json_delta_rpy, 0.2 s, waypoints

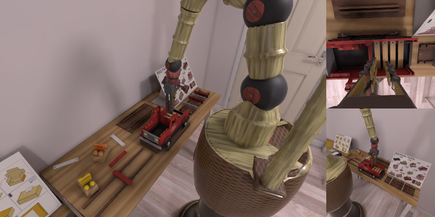R 398 -274 156, 0 0 -100, -26 -96 0, 22. Base. Camera 177 557 799, 25 -76 -60, -95 -32 1

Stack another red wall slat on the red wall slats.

{"arm": {"position": {"x": -46.9, "y": -142.5, "z": -40.0}, "rotation": {"roll": 0.1, "pitch": 0.0, "yaw": -0.1}}, "base": {"forward": -0.1, "left": -0.2, "turn_left": 0.0}}
